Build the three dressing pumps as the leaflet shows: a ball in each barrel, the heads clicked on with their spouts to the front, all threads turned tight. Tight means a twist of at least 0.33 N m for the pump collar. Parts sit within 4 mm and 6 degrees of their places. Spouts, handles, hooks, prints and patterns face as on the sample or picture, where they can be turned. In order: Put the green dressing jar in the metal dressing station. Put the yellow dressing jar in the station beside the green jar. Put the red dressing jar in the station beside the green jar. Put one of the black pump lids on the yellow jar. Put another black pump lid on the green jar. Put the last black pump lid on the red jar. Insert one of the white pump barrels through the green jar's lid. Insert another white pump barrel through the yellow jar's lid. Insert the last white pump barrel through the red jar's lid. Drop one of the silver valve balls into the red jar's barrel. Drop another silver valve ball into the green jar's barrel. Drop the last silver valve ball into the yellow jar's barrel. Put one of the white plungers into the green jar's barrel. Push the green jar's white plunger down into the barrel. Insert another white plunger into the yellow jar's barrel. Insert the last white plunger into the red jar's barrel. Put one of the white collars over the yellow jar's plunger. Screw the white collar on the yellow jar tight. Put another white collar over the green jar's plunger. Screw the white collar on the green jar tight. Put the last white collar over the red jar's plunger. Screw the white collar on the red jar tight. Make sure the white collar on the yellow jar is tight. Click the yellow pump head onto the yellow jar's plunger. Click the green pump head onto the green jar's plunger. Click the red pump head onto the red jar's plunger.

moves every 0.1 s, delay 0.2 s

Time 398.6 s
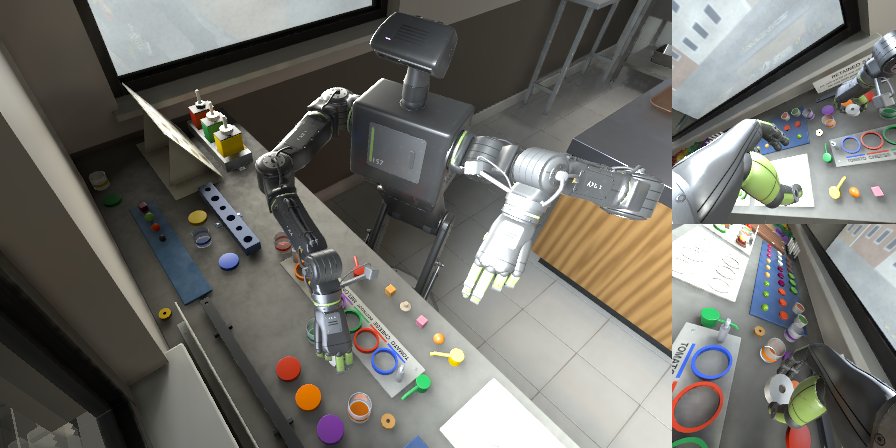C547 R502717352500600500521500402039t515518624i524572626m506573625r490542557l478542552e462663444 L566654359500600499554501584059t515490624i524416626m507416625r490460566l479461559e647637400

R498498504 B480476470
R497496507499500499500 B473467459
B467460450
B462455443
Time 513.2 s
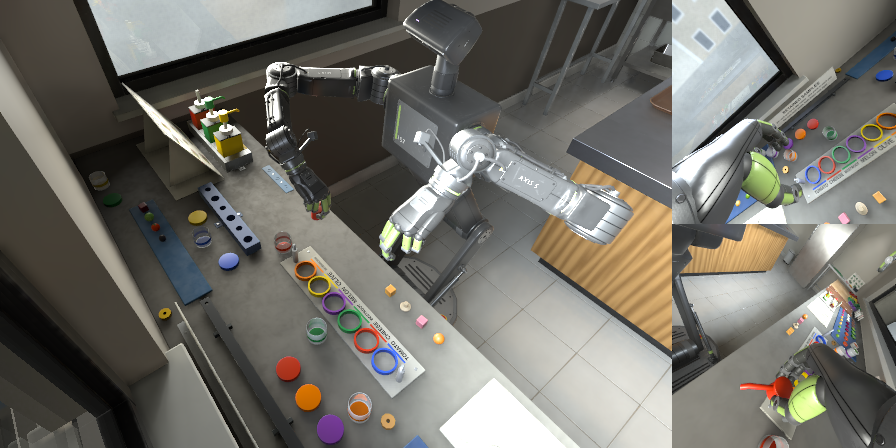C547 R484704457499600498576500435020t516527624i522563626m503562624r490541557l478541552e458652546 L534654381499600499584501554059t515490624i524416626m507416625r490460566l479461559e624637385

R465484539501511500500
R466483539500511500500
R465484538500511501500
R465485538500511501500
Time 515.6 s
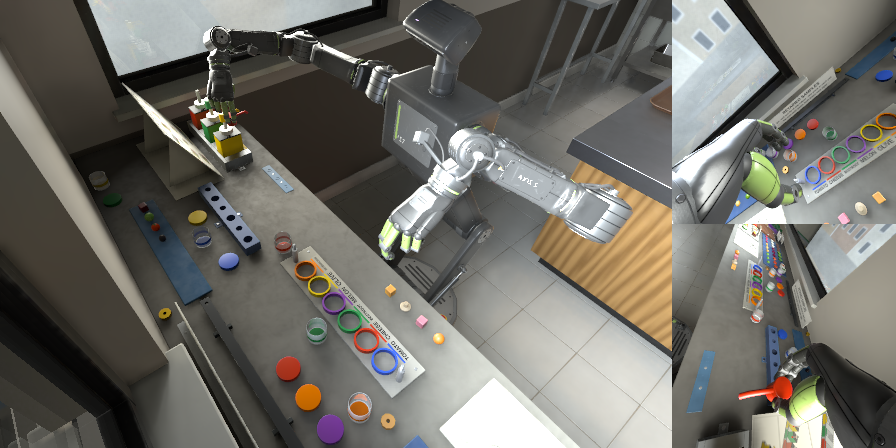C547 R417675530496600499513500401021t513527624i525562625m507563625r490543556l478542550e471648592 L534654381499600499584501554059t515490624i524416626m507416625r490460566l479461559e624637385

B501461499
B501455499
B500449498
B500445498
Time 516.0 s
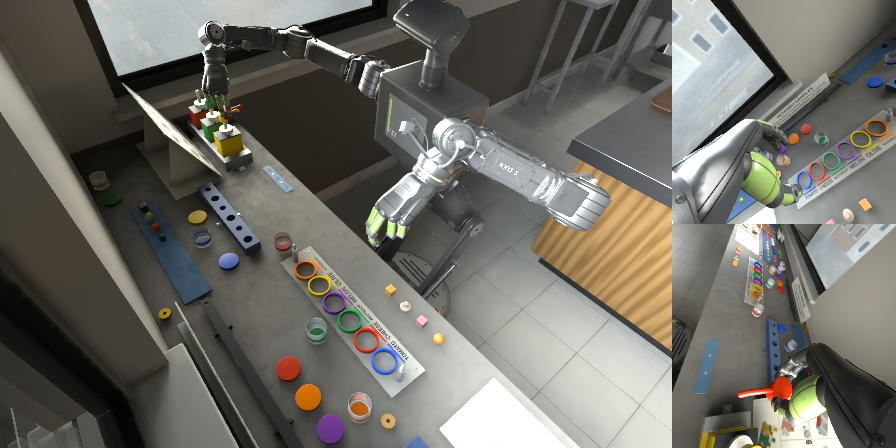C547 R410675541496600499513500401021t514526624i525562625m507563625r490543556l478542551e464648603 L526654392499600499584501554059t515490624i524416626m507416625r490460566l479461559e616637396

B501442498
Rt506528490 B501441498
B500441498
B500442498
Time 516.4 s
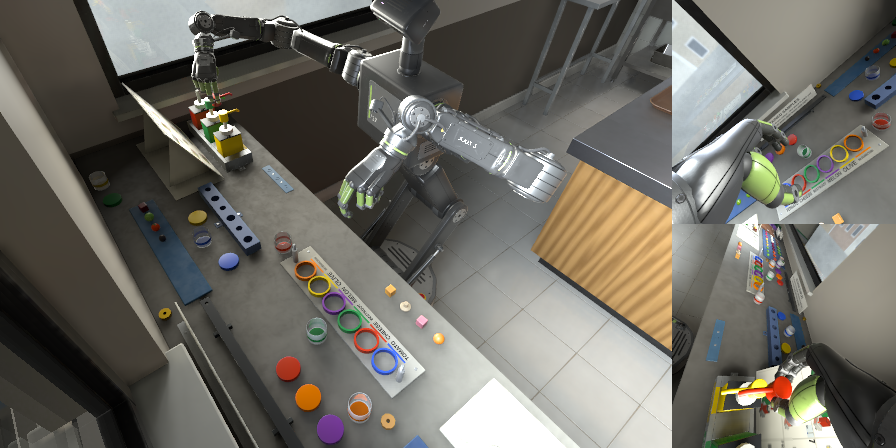C547 R396676562496600499512500401021t514526624i525562625m507563625r490543556l478542551e452648623 L512654412499600499584501553059t515490624i524416626m507416625r490460566l479461559e602637415

B501445498
B501449499
Rm499489495 B500454499
B500461499
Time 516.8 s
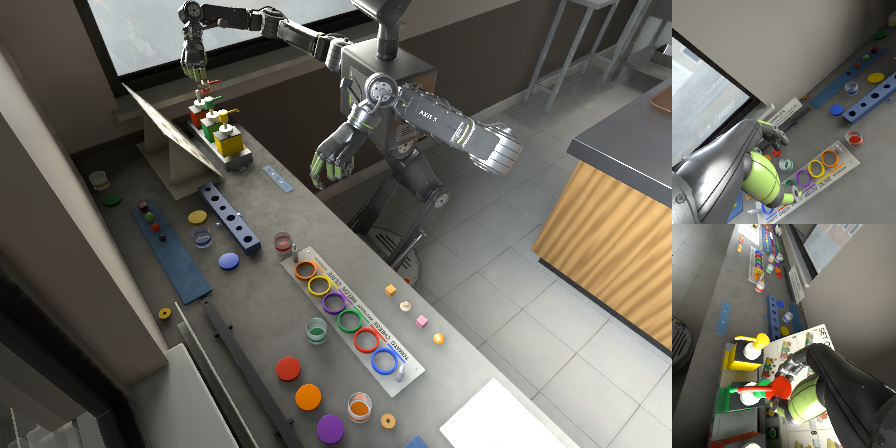C547 R382676584497600499512499401021t516526624i525563625m507562624r490543556l478542551e438648645 L497653435499600499585501553059t515490624i524416626m507416625r490460566l479461559e587637436

B500468499
B500477499
B500486499
B500494500
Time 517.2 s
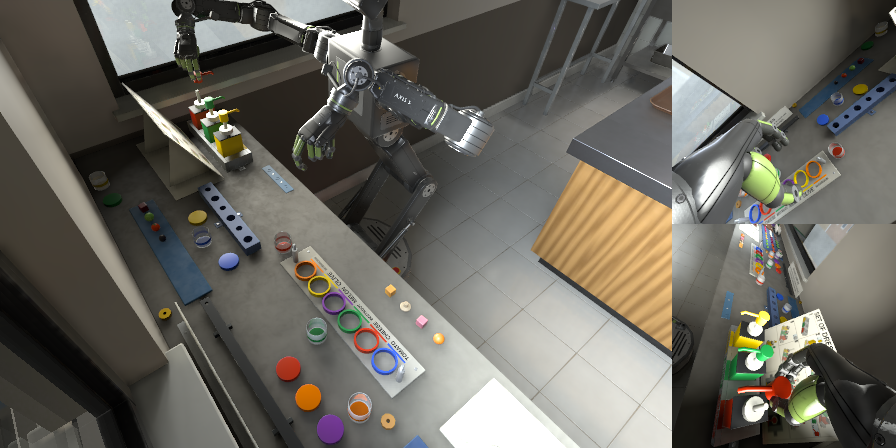C547 R372676600497600499512499401021t516526624i525563625m507562624r490543556l478542551e429648660 L487653450499600499585501553059t515490624i524416626m507416625r490460566l479461559e578637451

hold
hold
hold
hold
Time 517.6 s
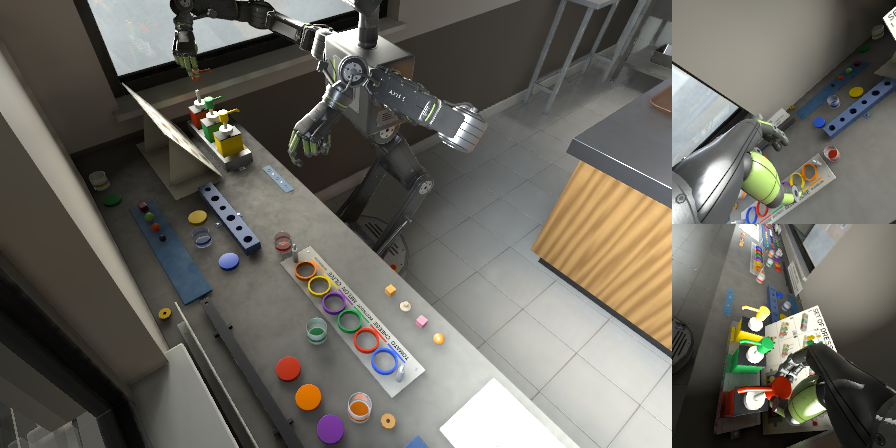C547 R371676603497600499512500401021t516526624i525563625m507562624r490543556l478542551e427648664 L485654452499600499585501553059t515490624i524416626m507416625r490460566l479461559e576638455

hold
hold
hold
hold
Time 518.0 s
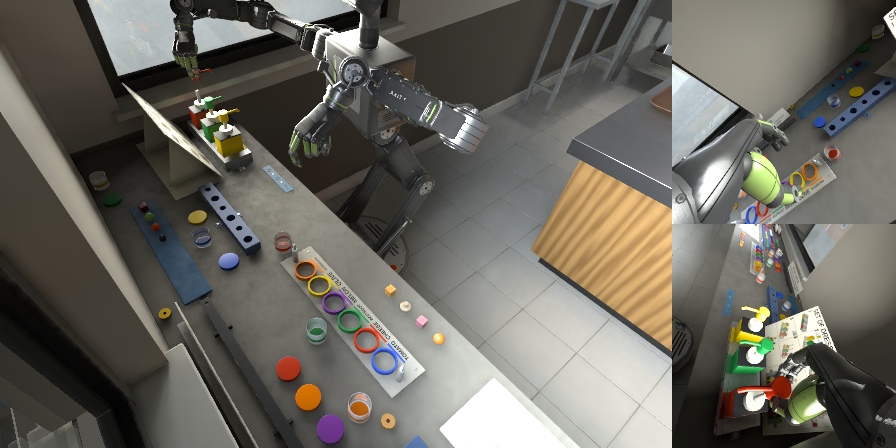C547 R371676603497600499511500401021t516526624i525563625m507562624r490543556l478542551e427648663 L485654452499600499585501553059t515490624i524416626m507416625r490460566l479461559e575637454

R501505498t503528490i496482493
R500512497
R499516498
R500515500
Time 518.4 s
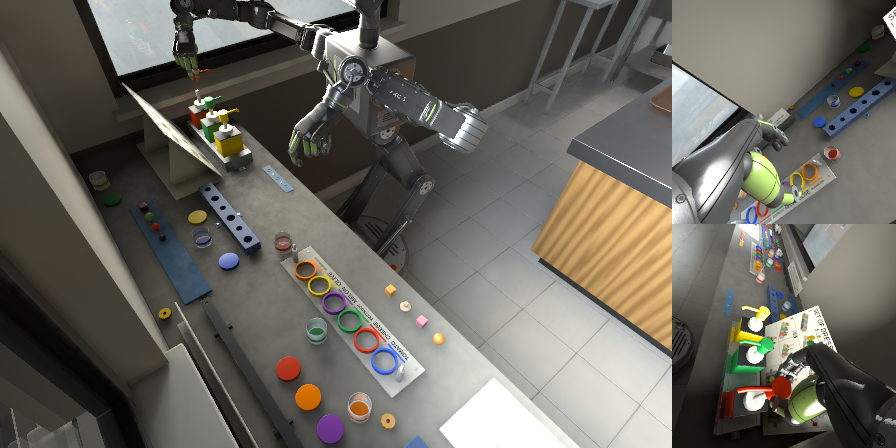C547 R371677602496600499512500401021t516526624i524563625m507562624r490543556l478542551e427649664 L485654452499600499585501553059t515490624i524416626m507416625r490460566l479461559e575637454

R501508500
hold
hold
hold
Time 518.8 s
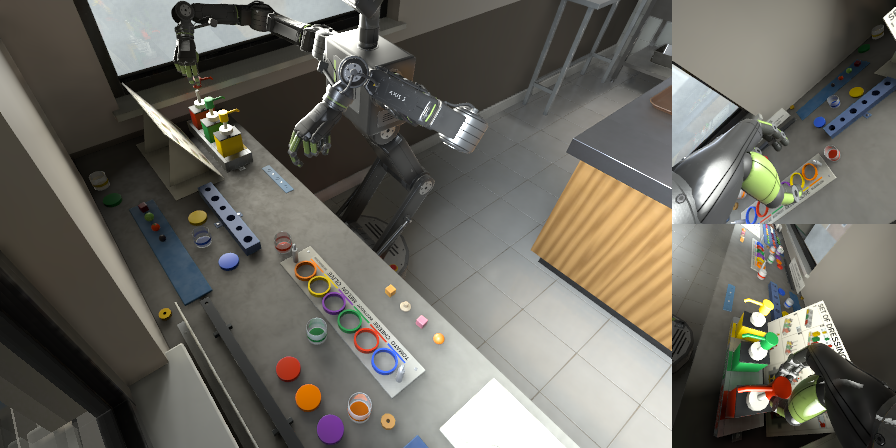C547 R370683602497600499511500401021t516526624i524563625m507562624r490543556l478542551e427651664 L485654452499600499585501553059t515490624i524416626m507416625r490460566l479461559e575637454

hold
R502499500
R502499499
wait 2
Rt502528490m499489496
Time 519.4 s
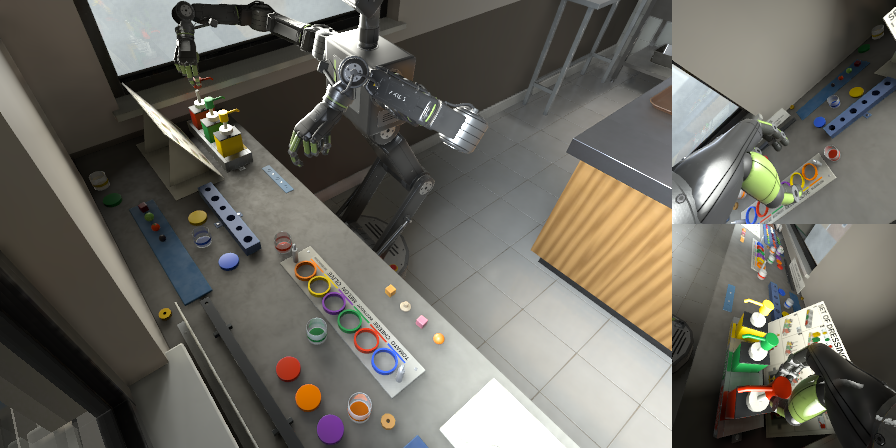C547 R370683602496600499511500401021t516526624i524563625m507562624r490543556l478542551e427651664 L485654452499600499585501553059t515490624i524416626m507416625r490460566l479461559e575637454

hold
hold
hold
hold
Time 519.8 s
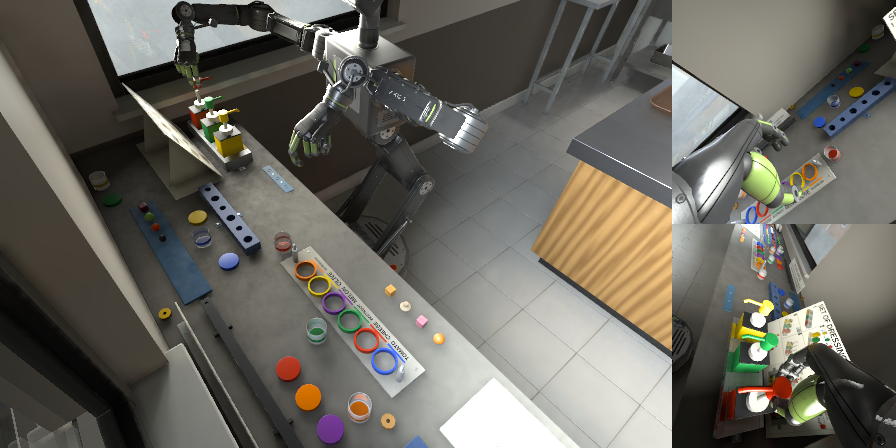C547 R370683601497600499511500401021t515526624i524563625m506562625r490543556l478542551e427651664 L485654452499600499585501553059t515490624i524416626m507416625r490460566l479461559e575637454

hold
R497503501498498498500
R494507501496496496500
R496506501497497497500
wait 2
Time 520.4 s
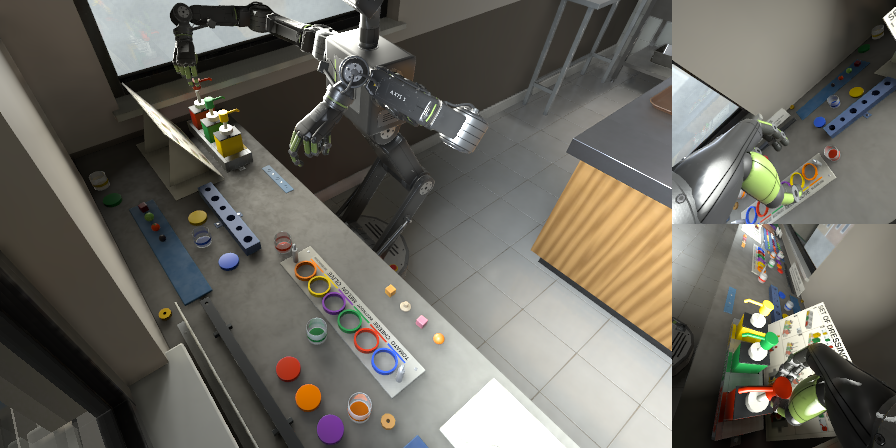C547 R369685602500600496514496401021t515526624i523563625m506562625r490543556l478542551e425651662 L485654452499600499585501553059t515490624i524416626m507416625r490460566l479461559e575637454

hold
hold
hold
hold
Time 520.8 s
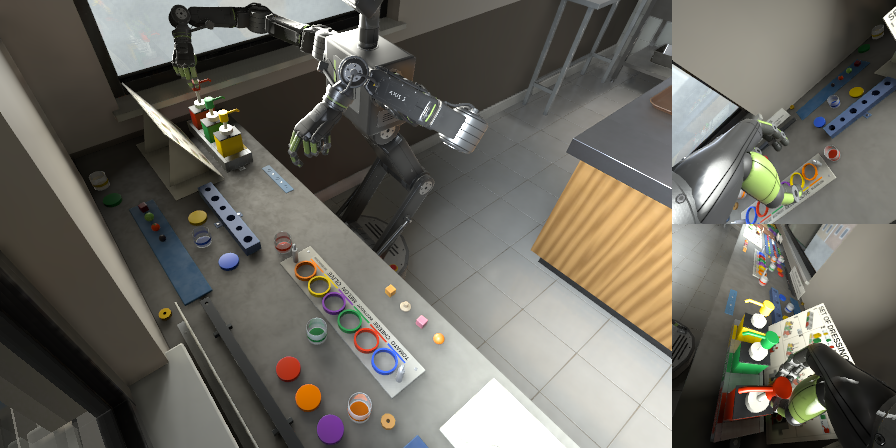C547 R368685602500600495515495401021t515526624i523563625m506562625r490543556l478542551e425652662 L485654452499600499585501553059t515490624i524416626m507416625r490460566l479461559e575637454

hold
R500500500
R500501499
R501501499
R501501500
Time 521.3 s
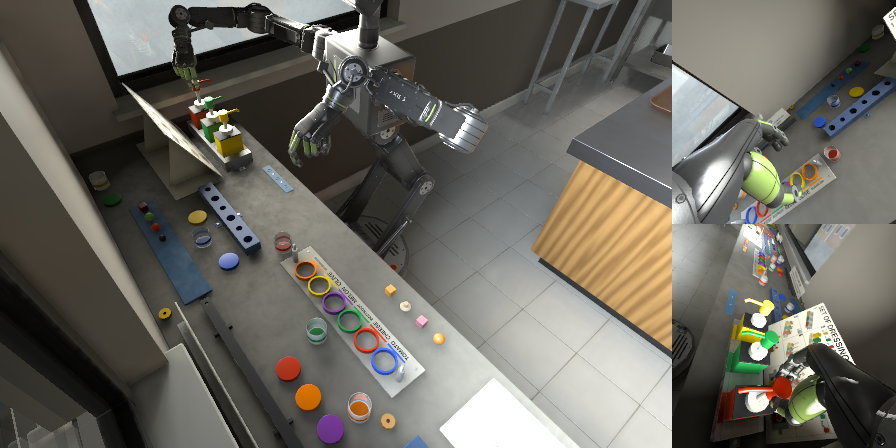C547 R368686602500600495515495401021t515526624i523563625m506562625r490543556l478542551e425652662 L485654452499600499585501553059t515490624i524416626m507416625r490460566l479461559e575637454

R501502501
R501502501
R502503500
R502503500
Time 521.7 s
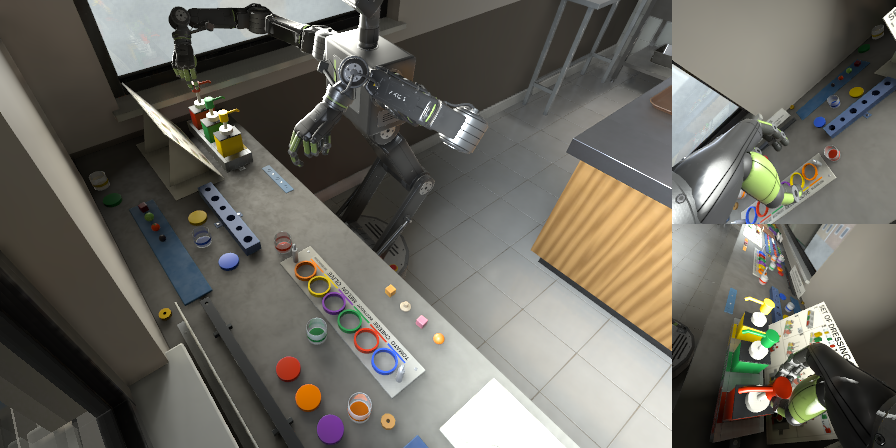C547 R368687601500600495515495401021t515526624i523563625m506562625r490543556l478542551e425652661 L485654452499600499585501553059t515490624i524416626m507416625r490460566l479461559e575637454

R501504500
R501504500500500499500
R501503501t502530489i497481492m500488494
R501501500500500500500
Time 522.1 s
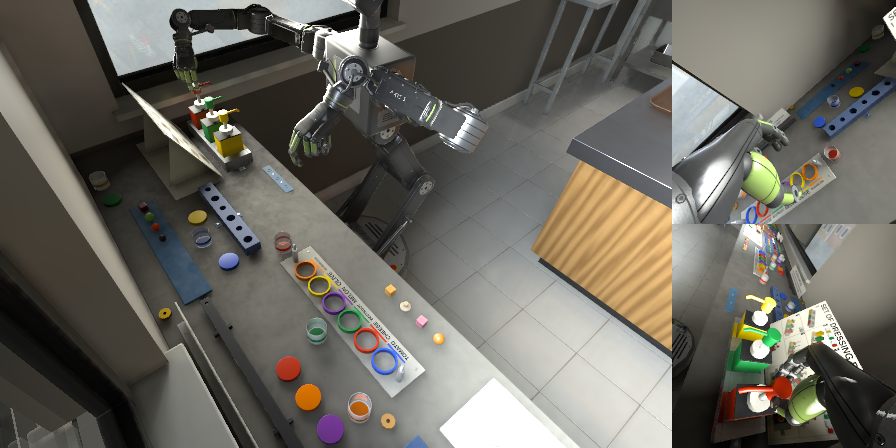C547 R368689601500600495515495401021t515526624i523563625m506562625r490543556l478542551e425653662 L485654452499600499585501553059t515490624i524416626m507416625r490460566l479461559e575637454

R501499500t502528490i497482493m500488495
Rm500489495
R501499500
R501502500
R501505501
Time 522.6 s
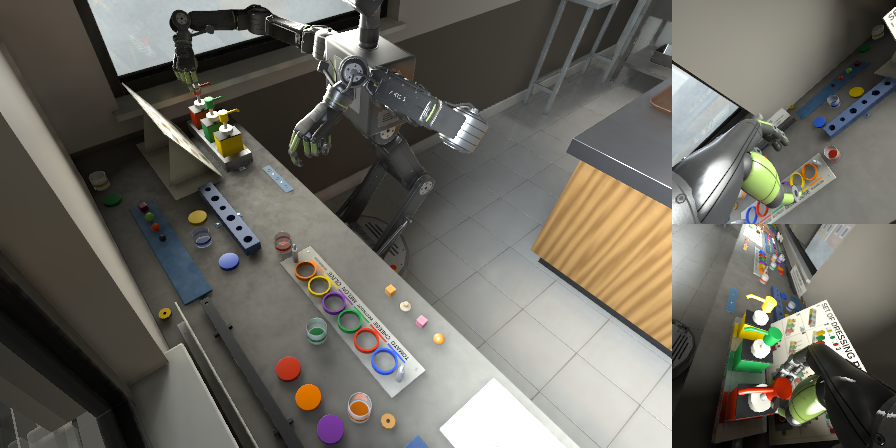C547 R368689601501600495515495401021t514526624i523563625m506562625r490543556l478542551e425653662 L485654452499600499585501553059t515490624i524416626m507416625r490460566l479461559e575637454

R501507501t504530489i498482493m500488495
R501509500t505534487i497480492m500486494
R501510500t505538484i497478491m500484493
R501511501t505539483i496477490
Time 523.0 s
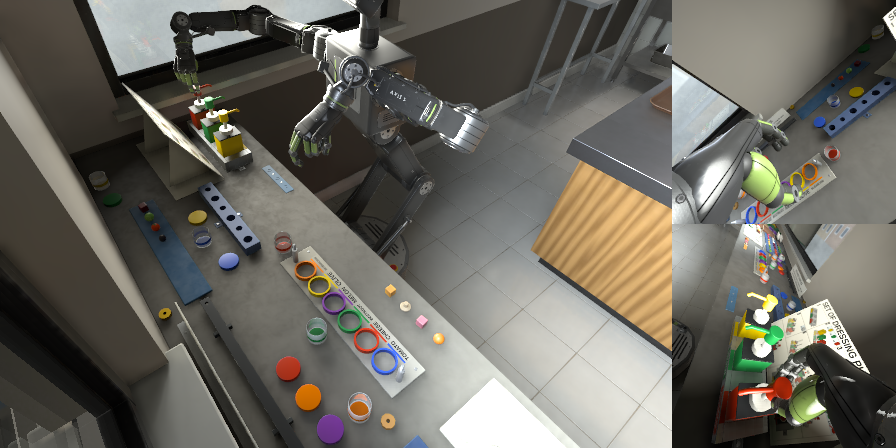C547 R368691601501600495515495401021t514526624i524562625m506562624r490543556l478542551e425653662 L485654452499600499585501553059t515490624i524416626m507416625r490460566l479461559e575637454

R500511501
Rt506540482i497480492m498483492
hold
hold
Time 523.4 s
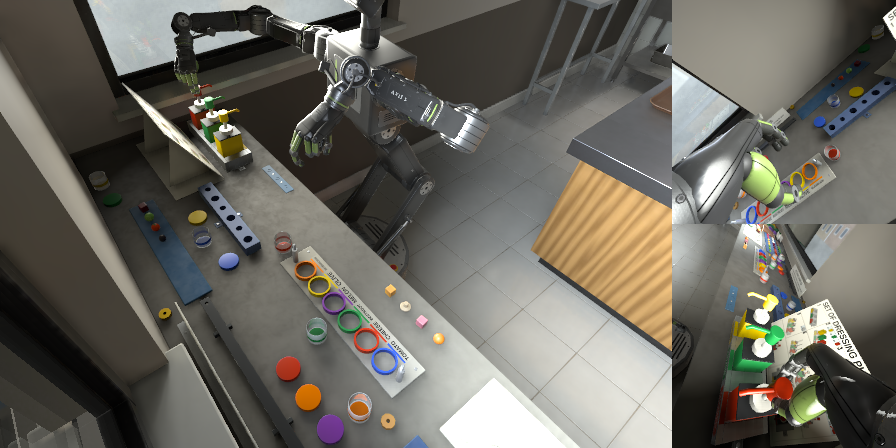C547 R369691601500600495515495401021t513526624i521562625m507562624r490543556l478542551e425654662 L486654452499600499585501553059t515490624i524416626m507416625r490460566l479461559e575637454

hold
hold
hold
hold
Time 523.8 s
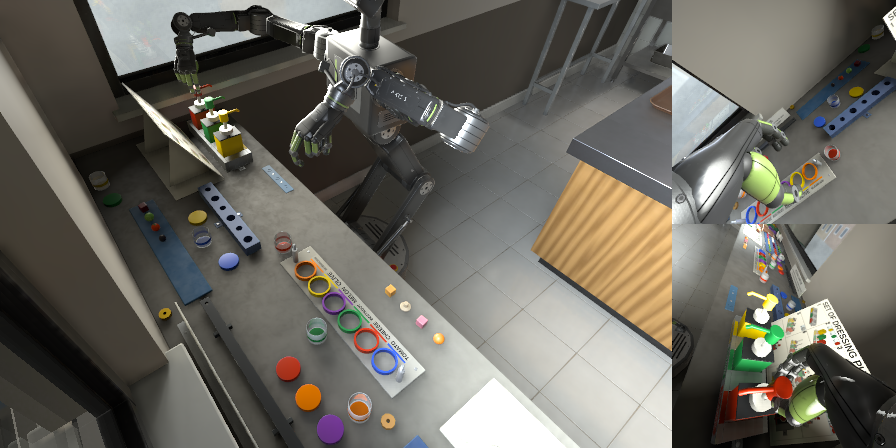C547 R368691601500600495515495401020t514527624i525562625m506562624r490543556l478542551e425654662 L486654452499600499585501553059t515490624i524416626m507416625r490460566l479461559e575637454

R501506502
R502502503t504531488i496485494m499487494
R501501503t501511497i499495498m500495498
R501500502t500499500i500501500m500501500
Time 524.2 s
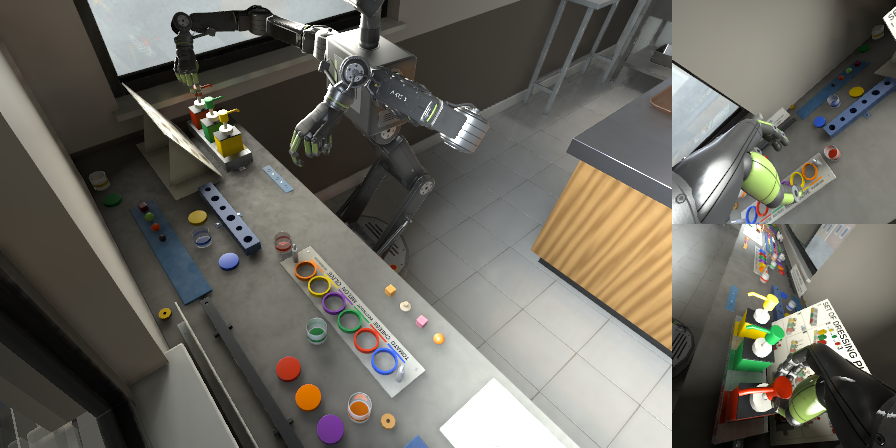C547 R369691601500600495515495401020t514527624i525562625m506562624r490543556l478542551e425654662 L485654452499600499585501553059t515490624i524416626m507416625r490460566l479461559e575637454

Rt500497500i501502500m500503500
Rt500495500i500504500m500504500
Rt501489500i500515500m500514500r500498504l501498503
Ri499514500r500499503l501497504
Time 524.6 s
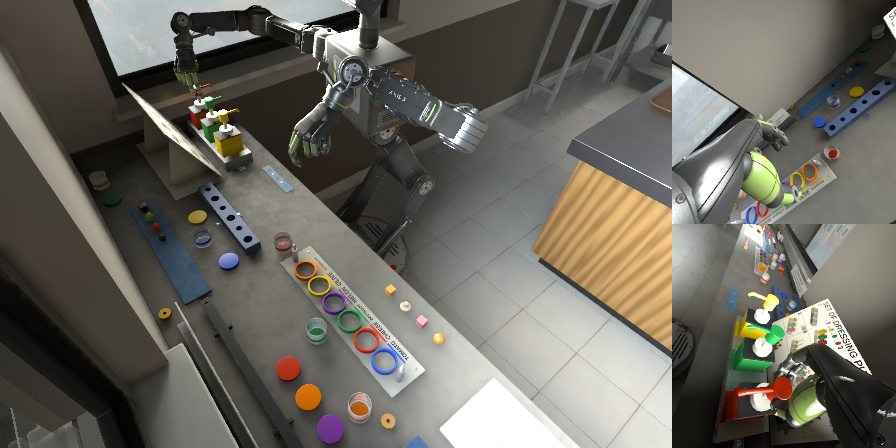C547 R368691602501600495515495401026t514524624i525565625m506565624r490543556l478542551e425654662 L485654452499600499585501553059t515490624i524416626m507416625r490460566l479461559e575637454

Rt501495500i499508500m500508500r500498507l500499503
Rm500502501r500500504l501498503
Rt500501500i499499500r500500504l501498503
Rr500500502l501499503
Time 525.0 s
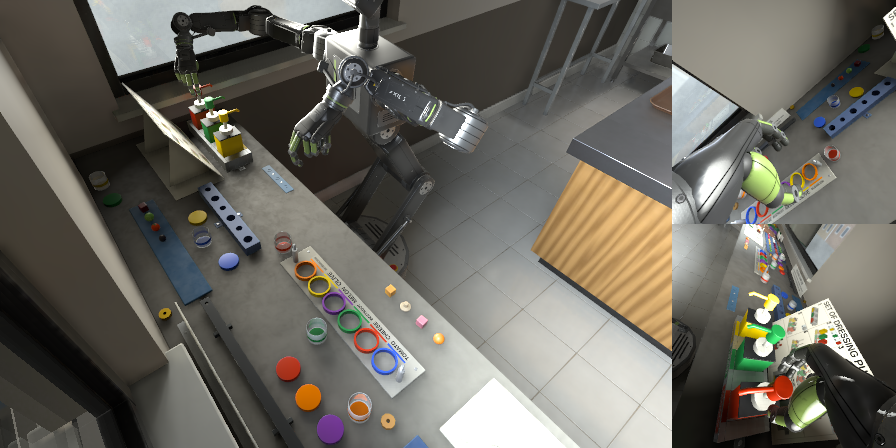C547 R369691602501600495515495401048t515515624i525578625m506577625r490541561l478540555e425654663 L485654452499600499585501553059t515490624i524416626m507416625r490460566l479461559e575637454

R501497501i499501500m500501500r500500502
R501491501l500500501
R502482500t500497500i500504500m500503500r500499501l500500501
R505473500m500503500r500499501l500500501e502489500
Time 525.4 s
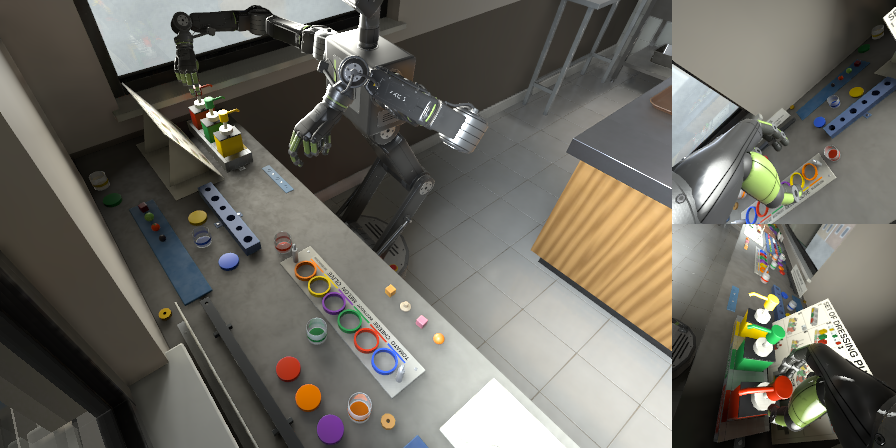C547 R369691602501600495515495401047t515515624i524578625m506578625r490541565l479539558e425654663 L485654452499600499585501553059t515490624i524416626m507416625r490460566l479461559e575637454

R509468501t500495500i500505500m500505500
R518468502i500503500
R526471504t500496500i500504500m500504500
R533475505
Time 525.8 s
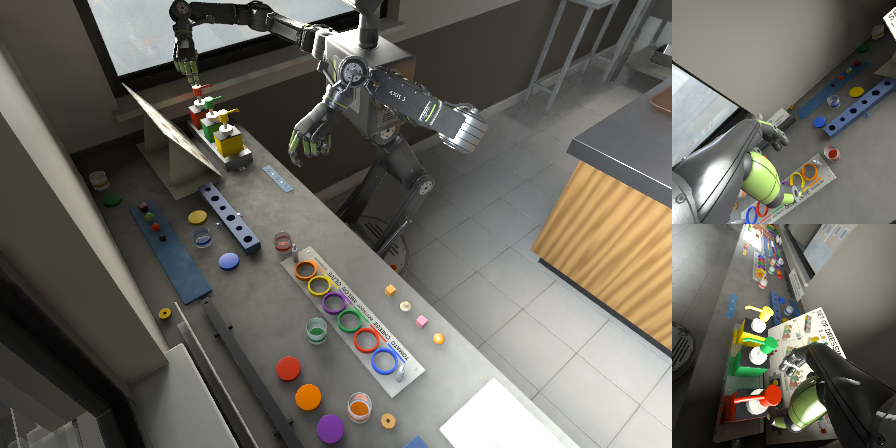C547 R371679602501600495515495401056t515512624i524582625m506582625r490540566l479539559e426650663 L485654452499600499585501553059t515490624i524416626m507416625r490460566l479461559e575637454

R535479505t500497500i500503500m500503500
R529485504
R521490503m500501500
R511495501
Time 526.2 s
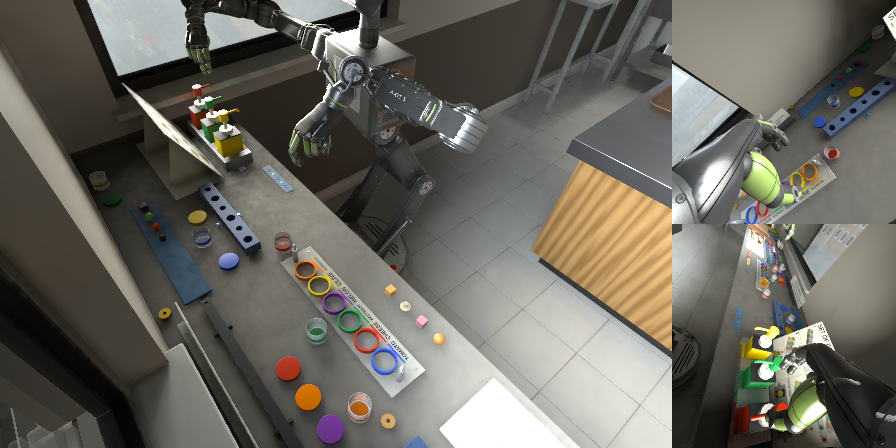C547 R385669604500600495515495401063t515508624i524586625m506586625r490540566l479539559e432650670 L485654452499600499585501553059t515490624i524416626m507416625r490460566l479461559e575637454

hold
R501499500
hold
hold
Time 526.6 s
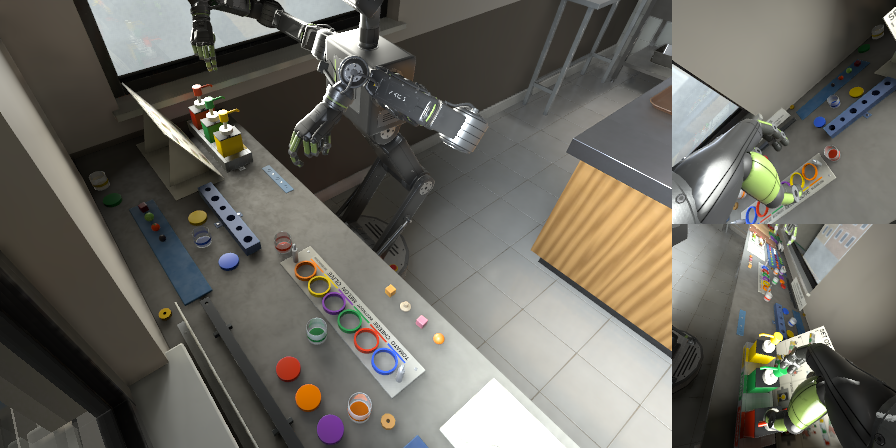C547 R389668605501600495515495401064t515507624i524586625m506587625r490540566l479539559e434650673 L485654452499600499585501553059t515490624i524416626m507416625r490460566l479461559e575637454

hold
hold
R501499501
hold
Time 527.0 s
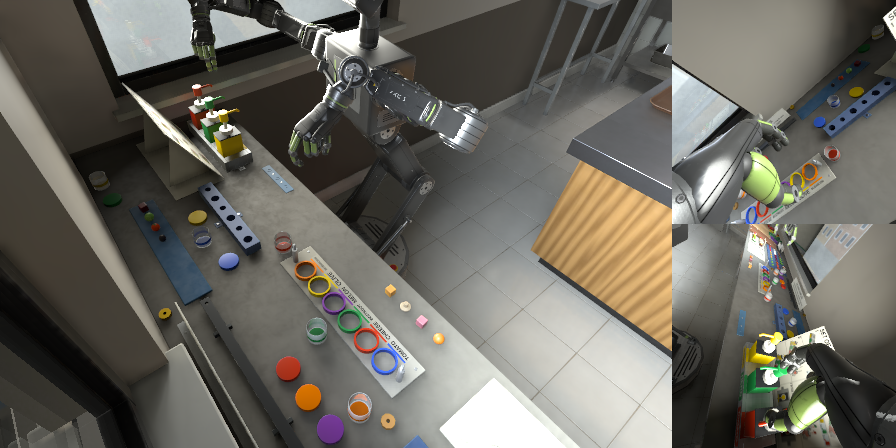C547 R389668605501600495515495401064t515507624i524586625m506587625r490540566l479539559e434650673 L485654452499600499585501553059t515490624i524416626m507416625r490460566l479461559e575637454

hold
hold
hold
hold
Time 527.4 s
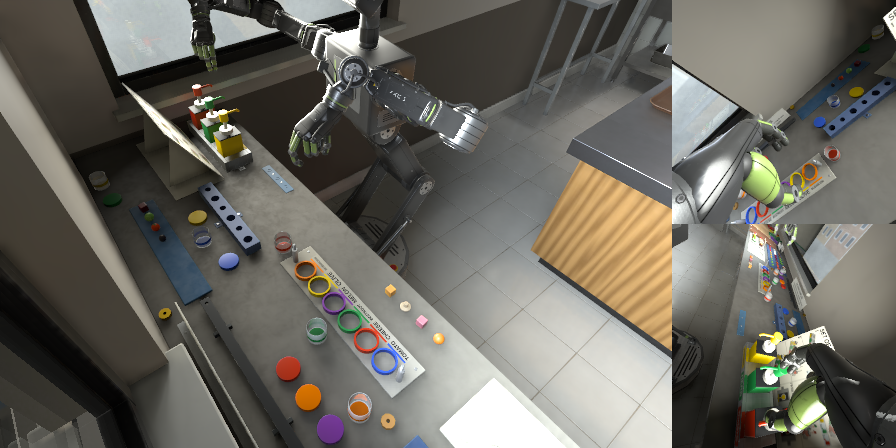C547 R389668605501600495515495401064t515507624i524586625m506587625r490540566l479539559e434650673 L485654452499600499585501553059t515490624i524416626m507416625r490460566l479461559e575637454

hold
hold
hold
hold
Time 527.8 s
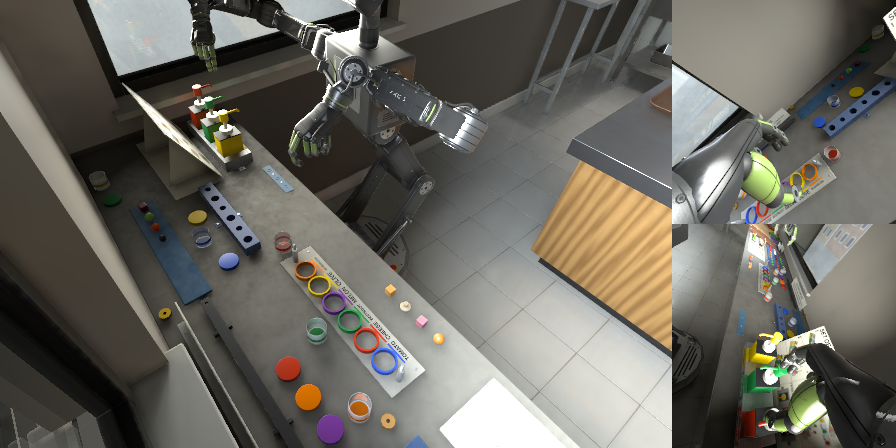C547 R389668605501600495515495401064t515507624i524586625m506587625r490540566l479539559e434650673 L485654452499600499585501553059t515490624i524416626m507416625r490460566l479461559e575637454

done
